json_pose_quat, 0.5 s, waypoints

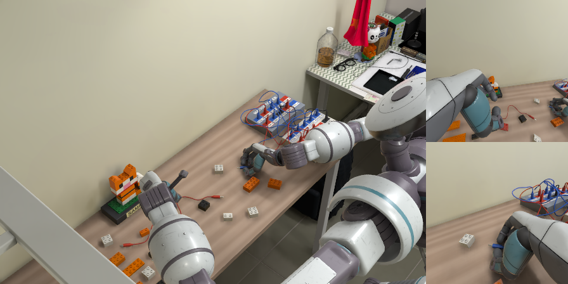R 699 -40 0, 41 50 -76, 77 -63 0, 7, tips 25 39 133, 26 78 135, 9 54 93. L 638 399 277, 0 -58 -82, -100 0 0, 6, tips 24 -40 133, 26 -77 135, 9 -55 93. Camera -244 1157 1560, 50 -54 -68, -74 -67 -1
{"right": {"position": [0.699, -0.040, 0.000], "rotation": [0.148, -0.849, -0.401, -0.311], "gripper": 0.007, "thumb": [0.025, 0.039, 0.133], "index": [0.026, 0.078, 0.135], "middle": [0.009, 0.054, 0.093]}, "left": {"position": [0.638, 0.399, 0.277], "rotation": [0.214, 0.672, -0.676, 0.215], "gripper": 0.006, "thumb": [0.024, -0.040, 0.133], "index": [0.026, -0.077, 0.135], "middle": [0.009, -0.055, 0.093]}}

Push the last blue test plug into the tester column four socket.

{"right": {"position": [0.697, -0.039, -0.003], "rotation": [0.152, -0.844, -0.412, -0.309], "gripper": 0.000, "thumb": [0.024, 0.044, 0.133], "index": [0.028, 0.068, 0.136]}, "left": {"thumb": [0.024, -0.039, 0.133]}}
